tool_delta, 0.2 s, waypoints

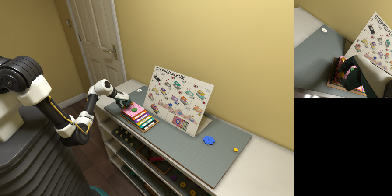R -205 674 925, 0 100 0, 85 0 53, 12, tips 11 32 124, 25 59 125, 6 60 125, -10 40 60, -21 40 55. Base. Camera 1558, -5 56 83, 100 8 0

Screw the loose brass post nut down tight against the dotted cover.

R500500501500500520488t508525490i497487495m500488494r500501497l500500498 B500500500
